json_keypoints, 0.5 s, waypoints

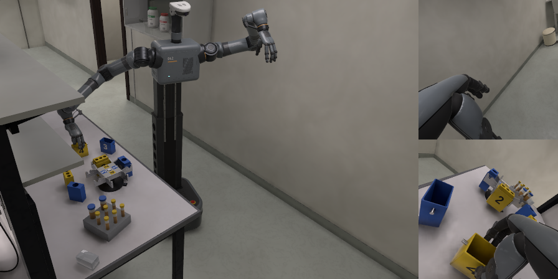R 130 -659 86, -1 0 -100, 97 24 -1, 46, tips 17 16 123, 26 79 125, 6 78 125, -13 40 67. L 505 336 659, 0 0 -100, -100 0 0, 96, tips 17 13 122, 29 -106 123, 6 -107 125, -18 -107 121. Base. Camera 1995 -778 1238, -75 41 -53, 44 89 6
{"right": {"points": [131.3, -659.0, 205.8, 98.2, -667.0, 86.0, 162.8, -651.3, 85.5], "thumb": [17.0, 15.5, 123.5], "index": [26.5, 78.9, 124.9], "middle": [5.6, 77.9, 124.6], "ring": [-13.1, 40.4, 66.8]}, "left": {"points": [505.0, 336.3, 778.5, 446.9, 336.2, 658.6, 562.9, 336.2, 658.5], "thumb": [16.9, 12.7, 121.9], "index": [29.1, -106.0, 123.5], "middle": [5.6, -106.9, 124.6], "ring": [-18.0, -107.0, 121.0]}, "base": [0.0, 0.0, 0.000]}

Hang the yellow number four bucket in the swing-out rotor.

{"right": {"points": [131.5, -659.2, 200.3, 108.7, -664.8, 80.5, 152.6, -654.2, 80.1], "thumb": [18.9, 47.4, 116.0], "index": [25.3, 62.6, 122.4], "middle": [5.6, 61.6, 120.9], "ring": [-13.2, 40.4, 61.4]}, "left": {"points": [505.0, 336.4, 778.5, 446.9, 336.3, 658.5, 562.9, 336.3, 658.5]}}
